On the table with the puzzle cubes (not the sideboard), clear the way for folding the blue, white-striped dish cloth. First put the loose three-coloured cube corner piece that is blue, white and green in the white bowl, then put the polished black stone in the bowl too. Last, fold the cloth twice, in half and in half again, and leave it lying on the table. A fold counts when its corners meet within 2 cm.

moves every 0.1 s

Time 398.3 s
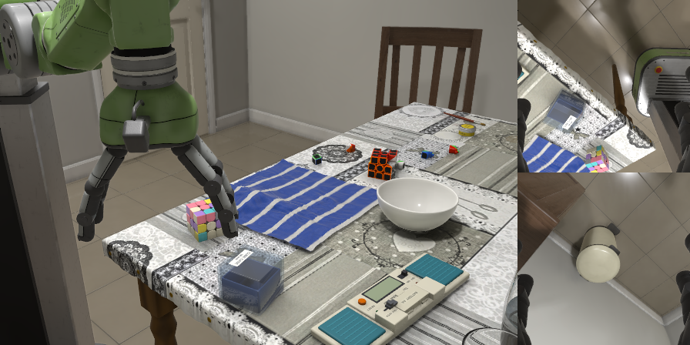C524 R359571317500600500600500503126t518426647i518574647m482574647r482426647e331524388 L473571371500600500400500497126t518574647i518426647m482426647r482574647e427533428

R499499501 L499499501t500499500i500501500m500501500r500499500
L504499506500503499500t500494500i500506500m500506500r500494500
R499499502 L511499514501508499500t500488500i500512500m500512500r500488500
Re500499499 L518499522502512498500t500489500i500512500m500512500r500488500e505503505
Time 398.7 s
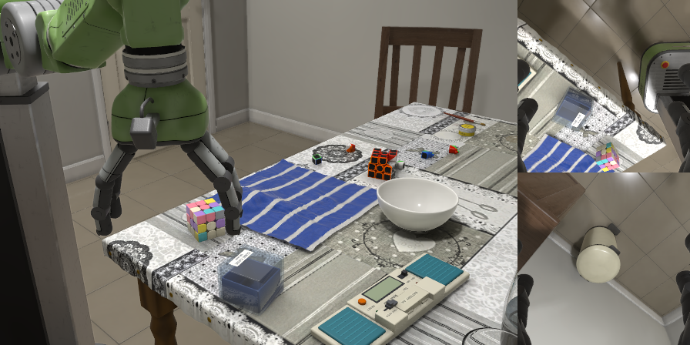C524 R359571317500600500600500503126t518426647i518574647m482574647r482426647e331524388 L475571373501600501400501502120t518568647i518432647m482432647r482568647e427532429

R499498502e500498499 L523499528502516498500t500491500i500511500m500511500r500489500e507506506
L527500530502518497500t500494500i500511500m500511500r500489500
R499497501 L527499530503518497500t500495500i500511500m500511500r500489500
R498498501 L526499530503518497500t500495500i500511500m500511500r500489500
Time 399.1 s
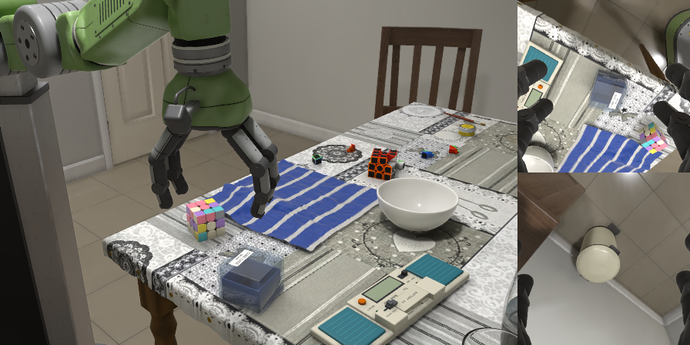C524 R359570317500600500600500503126t518426647i518574647m482574647r482426647e331523388 L488571387505600503405504531093t518557647i518448647m482448647r482552647e430533433

R498498501 L526500530503517497500t500493500i500511500m500511500r500489500
R499497501 L527500531503517497500t500492500i500511500m500511500r500489500
R499497502 L527499531502518497500t500491500i500512500m500512500r500488500
R499497502 L526499530502518497500t500491500i500512500m500512500r500488500
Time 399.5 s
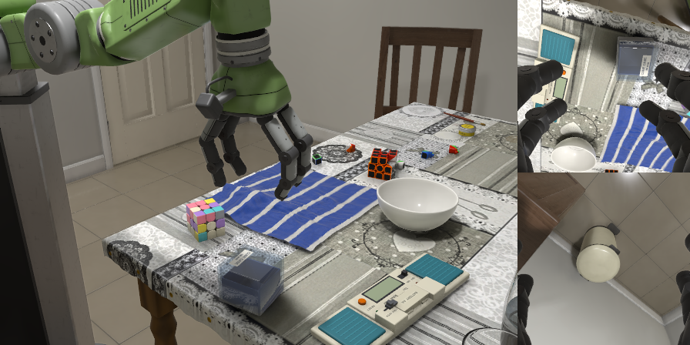C524 R359569317500600500600500503126t518426647i518574647m482574647r482426647e331523388 L499571398510599505415506552074t518548647i518459647m482459647r482541647e432533437

R499497502 L526499531503517497500t500491500i500512500m500512500r500488500
R499496501 L526499531503517497500t500492500i500512500m500512500r500488500
R498496501 L525499531503518498500t500490500i500506500m500506500r500495500
R498496501 L524500532503518499500t500488500i500505500m500505500r500495500
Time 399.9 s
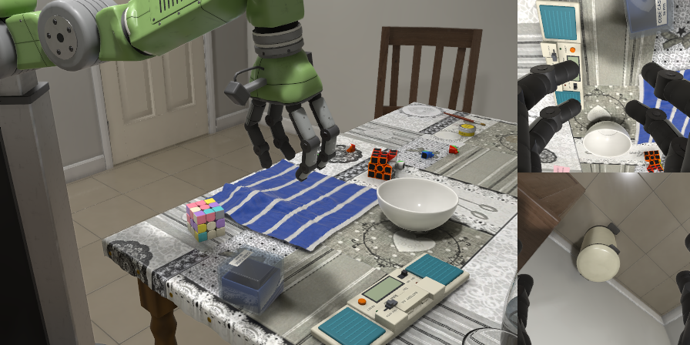C524 R359568317500600500600500503126t518426647i518574647m482574647r482426647e331522388 L512571413514599505435505575048t518536647i518472647m482472647r482528647e436533441

R499496501 L523500533503518499500t500488500
R499496501 L522499535503518500500t500496499i500510498m500510498r500490498
R499496502 L521499535503518500500t500487496i500522493m500522493r500478493
R499495502 L519499536503517501500t500495499i500504499m500504499r500496499
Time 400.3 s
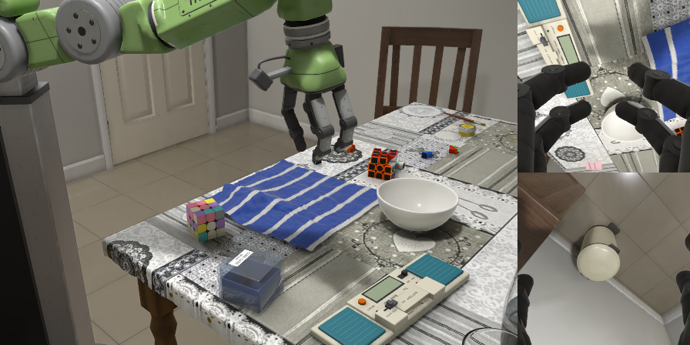C524 R359566317500600500600500503126t518426647i518574647m482574647r482426647e331521387 L522571428515599505457502590021t518523645i518486644m482486644r482514644e441531445

R499495502 L518499537503517502500t500499501i500493502m500493502r500507502
R498495501 L517499537503517503500
R498496501 L515499537504517504500
R499495501 L513499538504517505500r500503500
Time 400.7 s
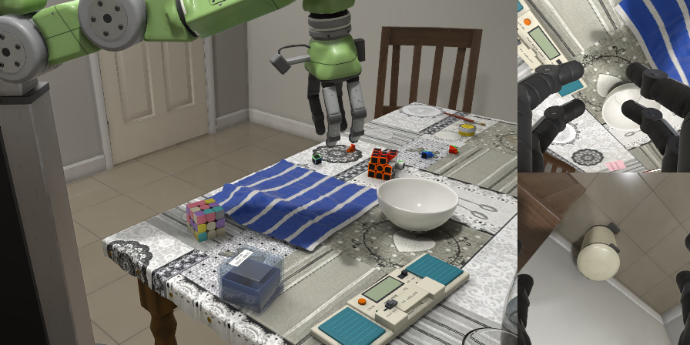C524 R359565317500600500600500503126t518426647i518574647m482574647r482426647e331520387 L529571441512599506479496598033t518525647i518476647m482476647r482524647e447528450

R499495501 L512499539505517505500
R499495501 L510499539505516506500
R499495501 L508500539505516507500
R499495502 L507499540505516507500
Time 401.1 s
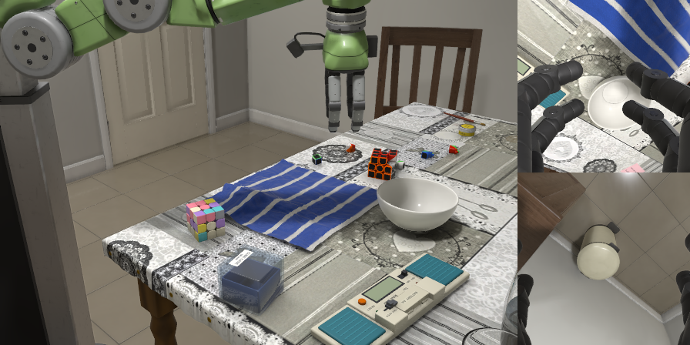C524 R359563317500600500600500503126t518426647i518574647m482574647r482426647e331519387 L533572458504599511504489599034t518525647i518475647m482475647r482525646e455522455

R498495502 L506499539506515508500
R498496502 L504499539506514508500
R499495501 L503499539506514508500
R499496501 L501500539507514509500
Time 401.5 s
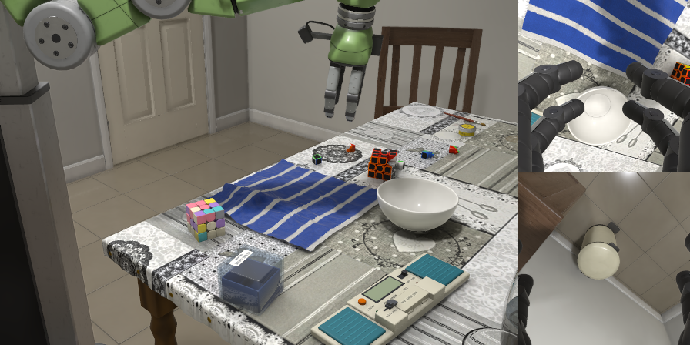C524 R359561317500600500600500503126t518426647i518574647m482574647r482426647e331518387 L536572477494598521530482594034t518525647i518475647m482475647r482525646e462518460

R499495501 L500500539507514510500
R499495501 L499500539507513510500
R499495501 L498499539508513510500
R498496501 L498499539508513510500
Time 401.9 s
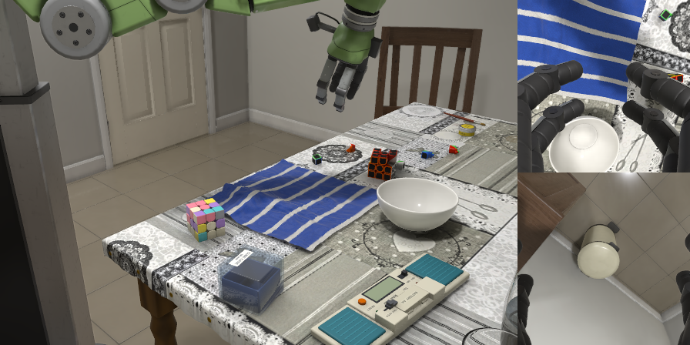C524 R359560317500600500600500503126t518426647i518574647m482574647r482426647e331516387 L536572494484593533551479583034t518525647i518475647m482475647r482525646e468517465

R498496501 L498500539508513510500
R499496502 L497500539507512510500
R499497502 L497500538507512510500
R499497501 L498500539508513510500
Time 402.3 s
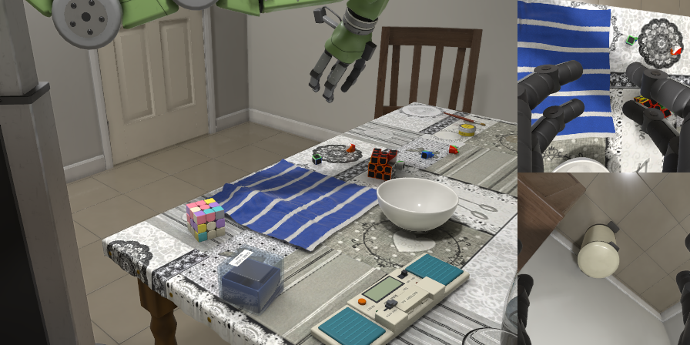C524 R359558317500600500600500503126t518426647i518574647m482574647r482426647e331515387 L535572509478587545567480572034t518525647i518475647m482475647r482525646e472516469

R499497501 L498500539508513510500
R499497501 L497500539508513510500
L497500538507513510500
R498498501 L497500538507513511500
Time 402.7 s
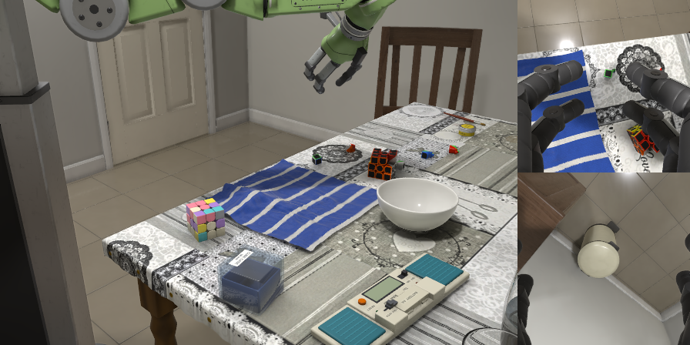C524 R359558317500600500600500503126t518426647i518574647m482574647r482426647e331515387 L534572529474576560584487553034t518525647i518475647m482475647r482525646e475517474

R498498502 L497500539508513511500
R499497502 L497501539508513510500
R499498501 L497501538507513510500
L497500534507512509500
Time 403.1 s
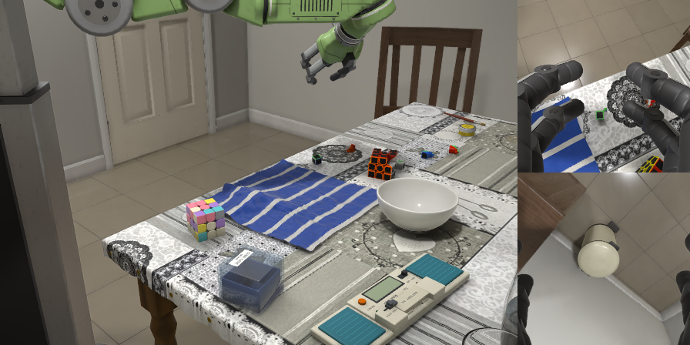C524 R359557317500600500600500503126t518426647i518574647m482574647r482426647e331514387 L534572545475565572594497535034t518525647i518475647m482475647r482525646e476518478

L497500528505509507500
L498500518503506504500
L499499508502503501500
hold
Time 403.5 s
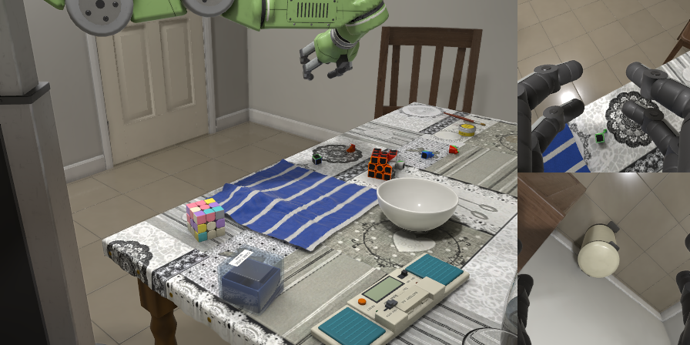C524 R359557317500600500600500503126t518426647i518574647m482574647r482426647e331514386 L533572552478560577596500528034t518525647i518475647m482475647r482525646e475520481

hold
hold
hold
R498498503 L497499501
L496499501
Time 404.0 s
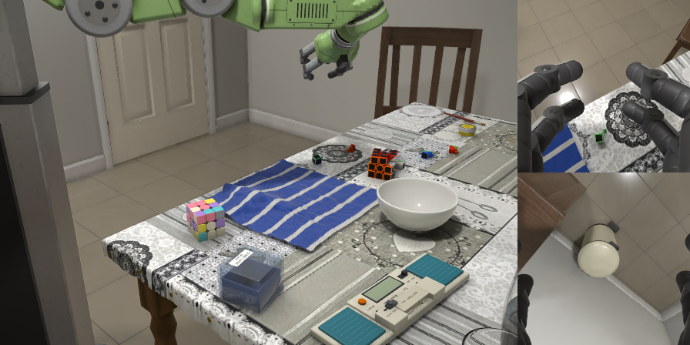C524 R359557317500600500600500503126t518426647i518574647m482574647r482426647e331514387 L533572552478560577596500528034t518525647i518475647m482475647r482525646e475520481

hold
hold
hold
L499500501
R499503501e501504500 L499503501e502503500
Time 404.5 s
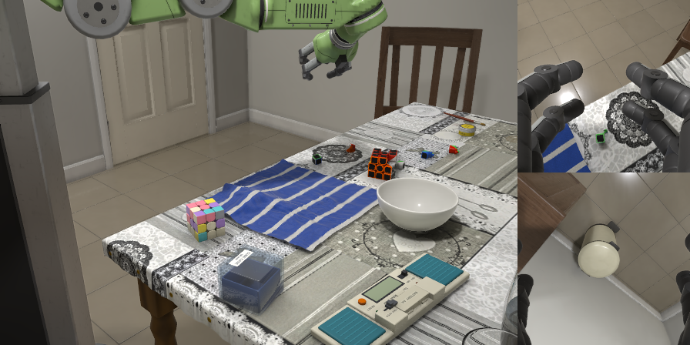C524 R359557318500600500600500503126t518426647i518574647m482574647r482426647e331514387 L533572552478560577596500528034t518525647i518475647m482475647r482525646e474521480

R499509502e501510500 L498508501e501509500
R499515502e501516500 L498515501e501515500
R499519501e501520500 L499520501e502519500
R499525501e501524500 L499525500e502523500
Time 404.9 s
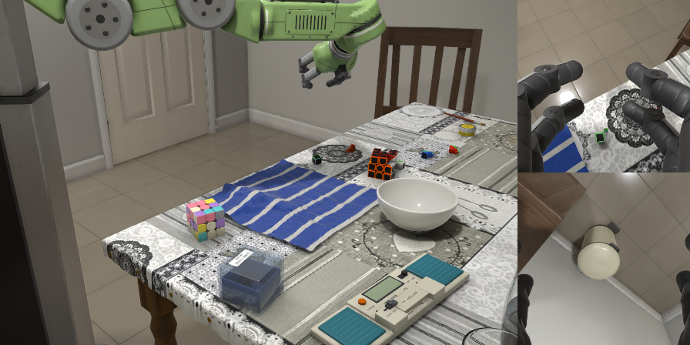C524 R358563318500600500600500503126t518426647i518574647m482574647r482426647e331521387 L533579552478560577596500528034t518525647i518475647m482475647r482525646e474527481

R499527501e500526500 L498527500e501525500
R499524501e501524500 L498524501e501524500
R498521501e501522500 L498521501e501523500
R498521501e501522500 L499521501e501522500
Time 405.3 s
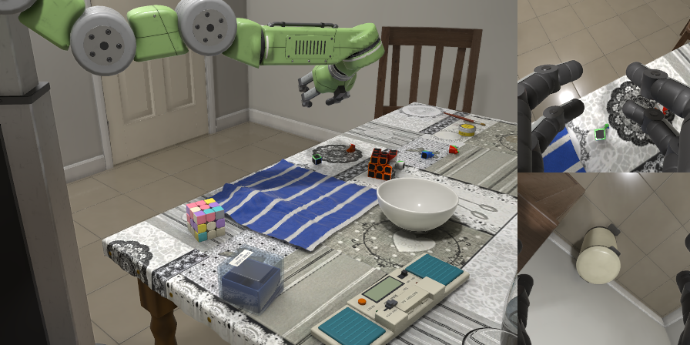C524 R359574318500600500600500503126t518426647i518574647m482574647r482426647e331531387 L533590552478560577596500528034t518525647i518475647m482475647r482525646e474537481

R498521501e501521500 L499521501e501522500
R499520501e501520500 L499520501e501521500
R499519501e501520500 L498519501e501521500
R499519501e501520500 L498519501e501520500
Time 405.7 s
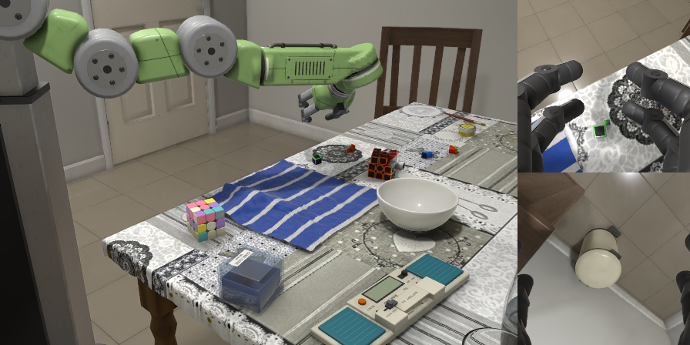C524 R358584318500600500600500503126t518426647i518574647m482574647r482426647e331541387 L533599552478560577596500528034t518525647i518475647m482475647r482525646e474547481

R499520501e501520500 L499520500e501520500
R499520501e501521500 L499520500e502520500
R499520501e501521500 L499520501e501521500
R499519501e501520500 L498520501e501521500
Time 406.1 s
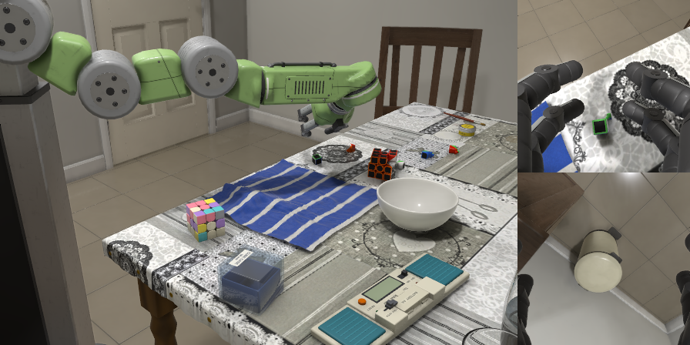C524 R358591318500600500600500503126t518426647i518574647m482574647r482426647e331550387 L533607552478560577596500528034t518525647i518475647m482475647r482525646e475556481

R499517501e501518500 L498517501e501519500
R499513501e501514500 L499512501e501516500
R499506501e501508499 L499506501e501510500
Re501503499
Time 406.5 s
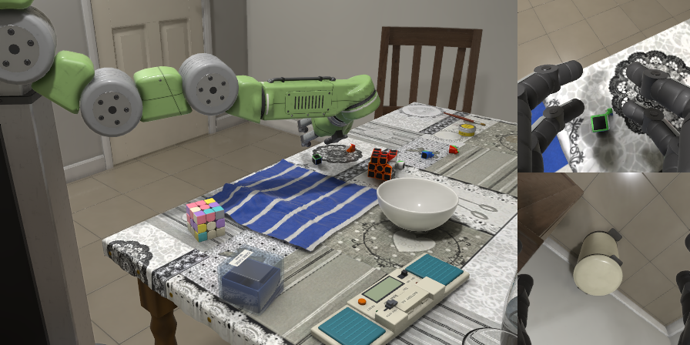C524 R358598318500600500600500503126t518426647i518574647m482574647r482426647e331556387 L533614552478560577596500528034t518525647i518475647m482475647r482525646e474562481

L498500500
hold
hold
L499501500
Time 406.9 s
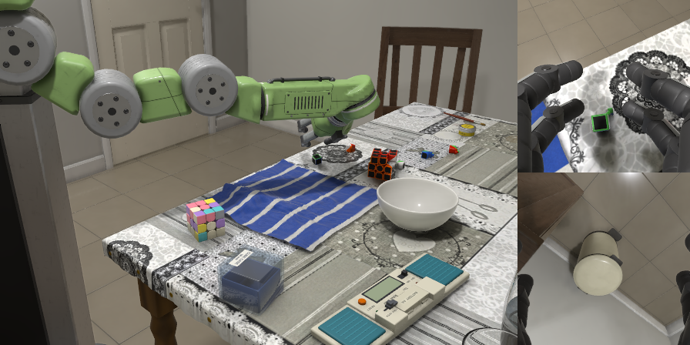C524 R358598318500600500600500503126t518426647i518574647m482574647r482426647e331556387 L533614552478560577596500528034t518525647i518475647m482475647r482525646e474563480

L499508499e500506500
L498515498
L498518498499500500500
R499499501 L499516499
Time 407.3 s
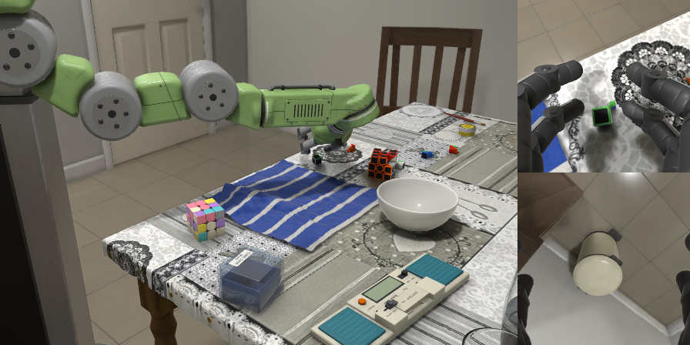C524 R358598318500600500600500503126t518426647i518574647m482574647r482426647e331556387 L533619551478560577596500528034t518525647i518475647m482475647r482525646e475566480

L498516500
L498513501
L498508501
hold
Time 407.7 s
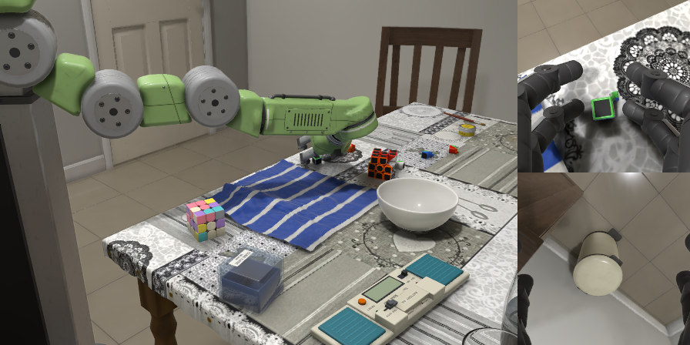C524 R358598318500600500600500503126t518426647i518574647m482574647r482426647e331556387 L533625551478560576596500528034t518525647i518475647m482475647r482525646e475568480

hold
Lt500497500i500504500m500504500r500498500
Lt500494500i500506500m500506500r500495500
hold
Lt500494500i500506500m500506500r500495500
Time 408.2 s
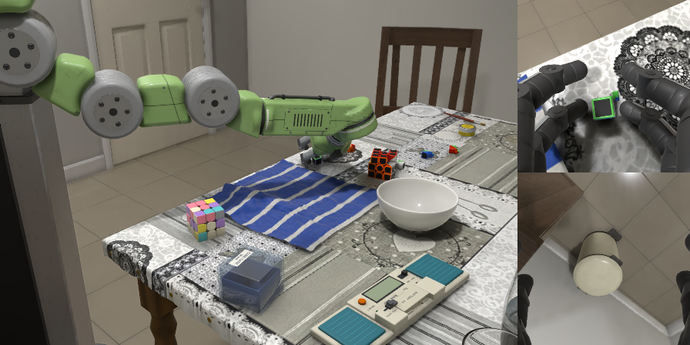C524 R358598318500600500600500503126t518426647i518574647m482574647r482426647e331556387 L533625551478560576596500528027t518521647i518479647m482478647r482523646e475568480

Lt500494500i500506500m500506500r500495500
Lt500494500i500506500m500506500r500495500
Lt500494500i500506500m500506500r500495500
Lt500494500i500506500m500506500r500495500
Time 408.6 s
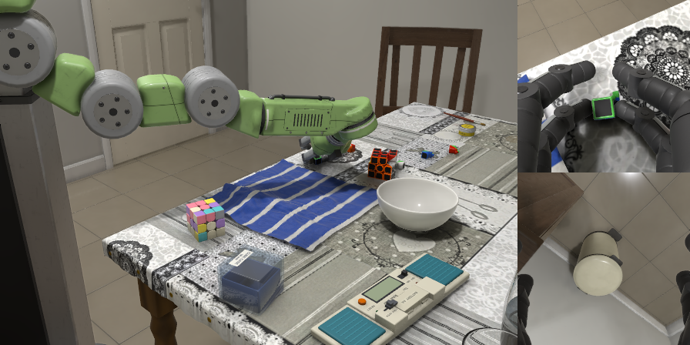C524 R358598318500600500600500503126t518426647i518574647m482574647r482426647e331556387 L533625551478560576596500528011t518513647i518486647m482484647r482517647e475568480

Lt500495500i500506500m500502499r500500499
Lt500494500i500506500m500501499r500500499
Lt500495500i500506500
Lt500498499i500504498m500507498r500494499
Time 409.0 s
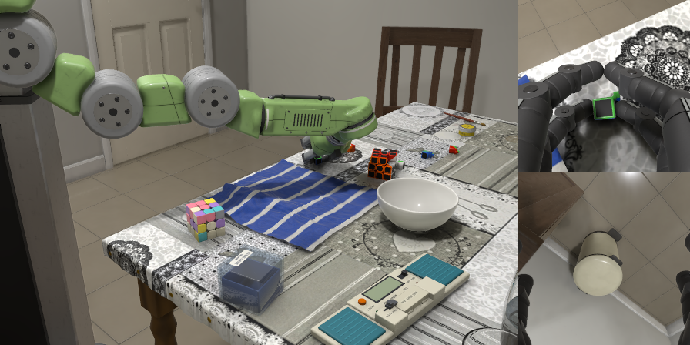C524 R358598318500600500600500503126t518426647i518574647m482574647r482426647e331556387 L533625551478560576596500528000t518507647i518492647m482485647r482518646e475568480

Lt500495496i500509494m500514495r500488496
hold
Lt500499499i500503498m500507498r500494498
hold
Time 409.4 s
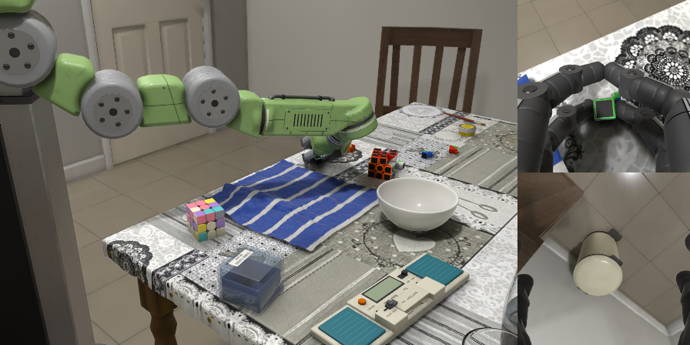C524 R358598318500600500600500503126t518426647i518574647m482574647r482426647e331556387 L533625551478560576596500528000t518507646i518494645m482487647r482517646e475568480

hold
hold
L499489500e499501499
L501479497499501499500e497504497
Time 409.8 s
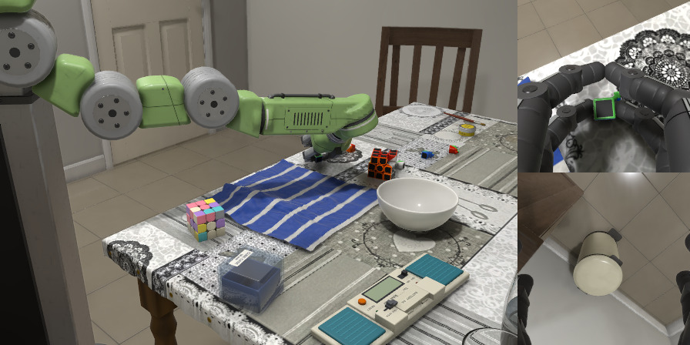C524 R358598318500600500600500503126t518426647i518574647m482574647r482426647e331556387 L533622550478561576596500528000t518507646i518494645m482486647r482517646e475568480

L507473486494503498500e493506493
Re501499500 L512474474489505496500e496507491
L517474466487507495500e498498490
L519477463486508495500e501490491
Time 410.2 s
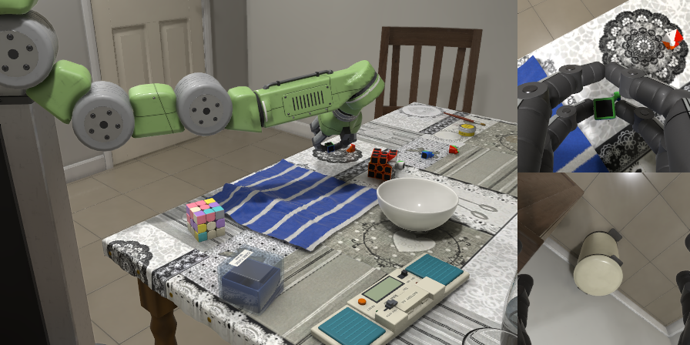C524 R358598318500600500600500503126t518426647i518574647m482574647r482426647e331556387 L538613540487571569598498521000t518507646i518494645m482486647r482517646e472570477

L519480463485508495500
L519484462485507495500
L520487460485507495500
L521490458485508495500
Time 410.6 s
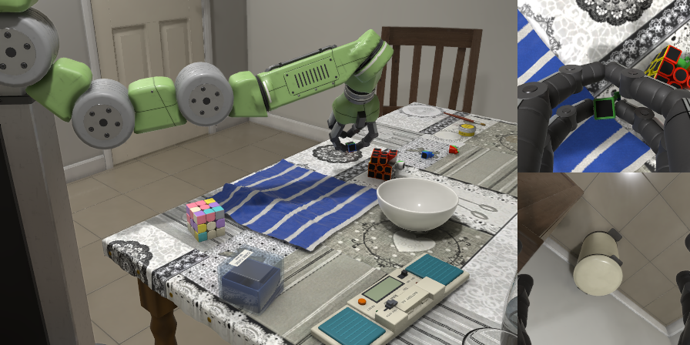C524 R358598318500600500600500503126t518426647i518574647m482574647r482426647e331556387 L548606523500585553599494510000t518507646i518494645m482486647r482517646e473565473

L521494457485508495500
L521497457485507495500
L522499457485507495500
L522498457485508494500
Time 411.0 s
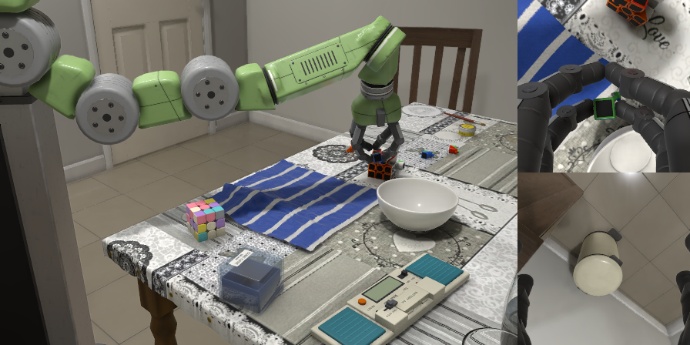C524 R358598318500600500600500503126t518426647i518574647m482574647r482426647e331556387 L558605503511594533599489501000t518507646i518494645m482486647r482517646e476561470

L522498457485508494500
L522499457485507494500
L521500458485507494500
L521503459486507495500
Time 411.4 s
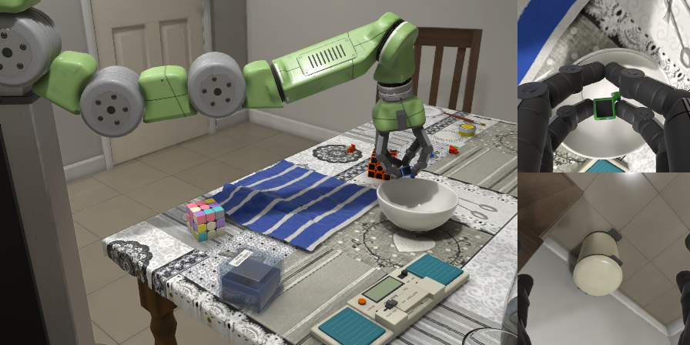C524 R358598318500600500600500503126t518426647i518574647m482574647r482426647e331556387 L569605481522597508597479492000t518507646i518494645m482486647r482517646e480559467

L518517467489506496500
L514531479492504496500
L508537490
L504533498
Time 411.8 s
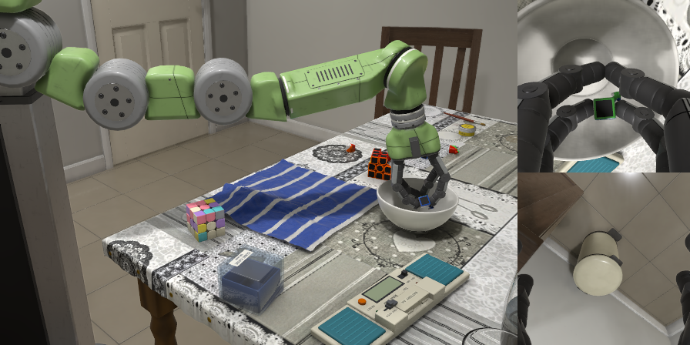C524 R358598318500600500600500503126t518426647i518574647m482574647r482426647e331556387 L575618472525597497596475489000t518507646i518494645m482486647r482517646e482561466

L500526501
L499517502i500502499
L498509502t500502500i500499500m500504498r500496499
Lt500508501i500492501m500498499r500500499
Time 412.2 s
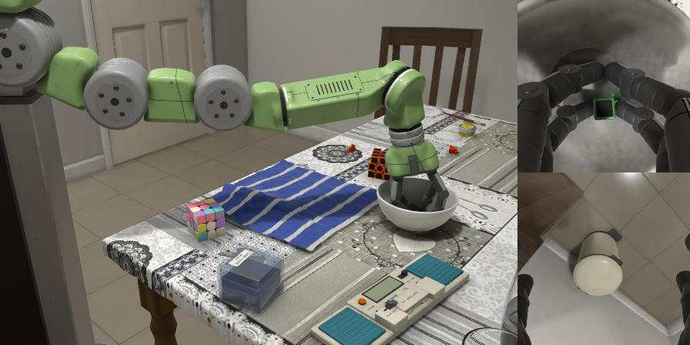C524 R358598318500600500600500503126t518426647i518574647m482574647r482426647e331556387 L575624472526597497596474489000t518508646i518493646m482486647r482517647e482564466

Lt500512501i500487501m500494500r500503500
L499499501i500488501m500494500r500503500
Lt500506500m500495500
Lm500498500
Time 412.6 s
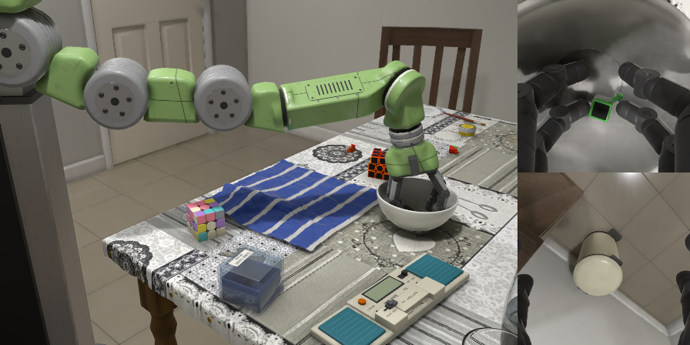C524 R358598318500600500600500503126t518426647i518574647m482574647r482426647e331556387 L575624472526597497596474489023t518519647i518481647m482480647r482520646e482564466

hold
hold
hold
hold
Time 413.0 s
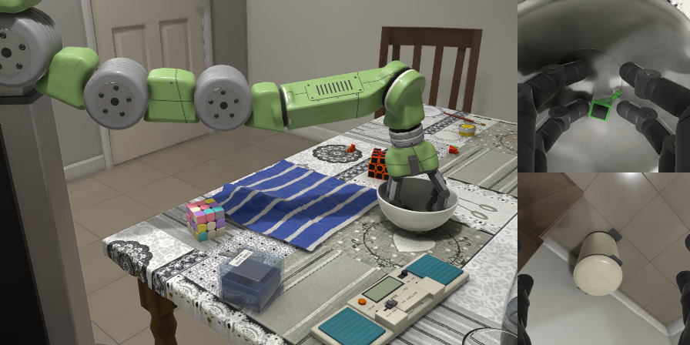C524 R358598318500600500600500503126t518426647i518574647m482574647r482426647e331556387 L575624472526597497596474489024t518520647i518480647m482480647r482520646e482564466

L498488501
L497476501
L494463501
L489458502500501501500t500503500i500497500m500498500r500503500
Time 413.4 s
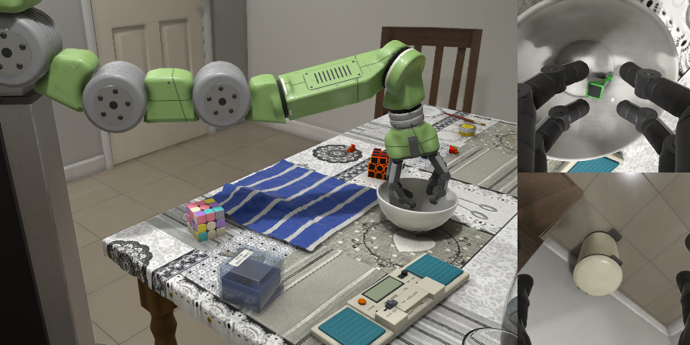C524 R358598318500600500600500503126t518426647i518574647m482574647r482426647e331556387 L575616472526597498596474489024t518520647i518480647m482480647r482520646e482563466

L476465507502501502500t500506500i500494500m500494500r500506500
L461479511504501502500
L452492513505501503500
L449499515506502504500
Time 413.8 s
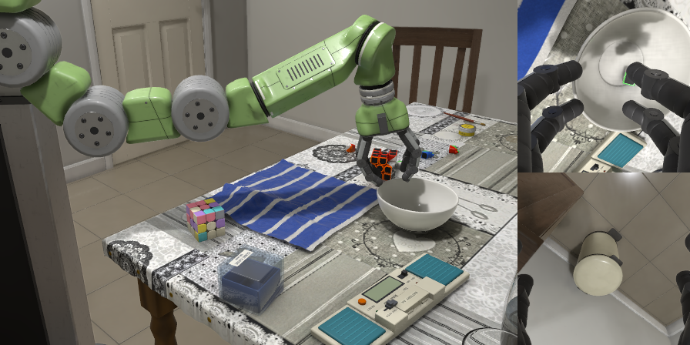C524 R358598318500600500600500503126t518426647i518574647m482574647r482426647e331556387 L558605477524597503596477486035t518526647i518475647m482474647r482525646e472569466

L449503515507502504500
L449505515507502504500
L449506515506502504500
L449507515506501504500
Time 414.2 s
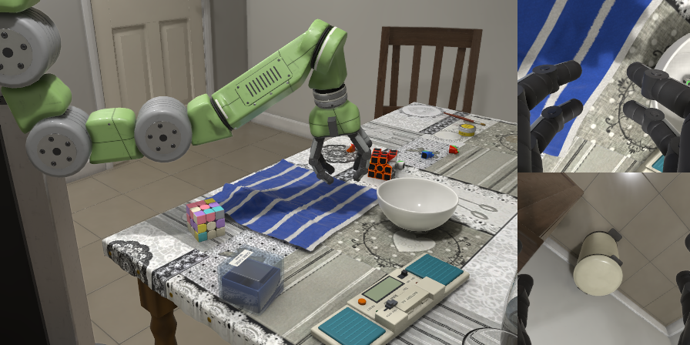C524 R358598318500600500600500503126t518426647i518574647m482574647r482426647e331556387 L536607483521597512596482481036t518526647i518474647m482474647r482526646e456578465

L449508515506501504500
L450508514506502505500
L450508514506502505500
L449508515506501504500
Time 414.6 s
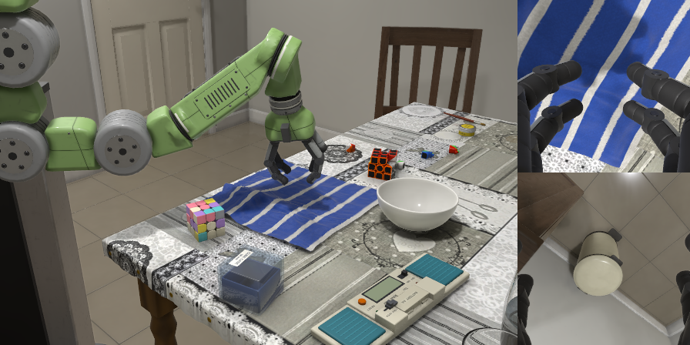C524 R358598318500600500600500503126t518426647i518574647m482574647r482426647e331556387 L515611489517597520597488477036t518526647i518474647m482474647r482526646e439584464

L449509515506501504500
L449509514506502504500
L449509515507502504500
L450509515506501504500
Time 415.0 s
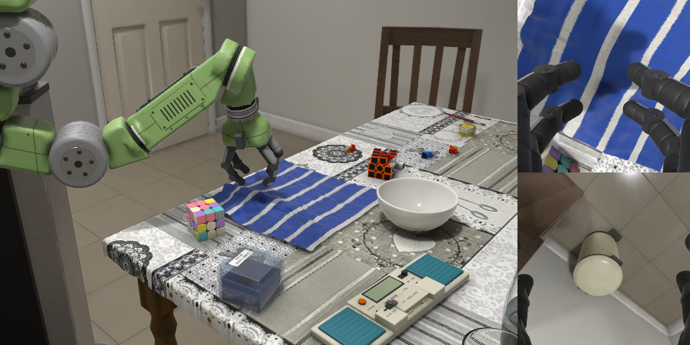C524 R358598318500600500600500503126t518426647i518574647m482574647r482426647e331556387 L493614495514595528596494474036t518526647i518474647m482474647r482526646e420588461

L449509515506501504500
L451510514507501504500
L460517512505501504500
L471524509503501503500
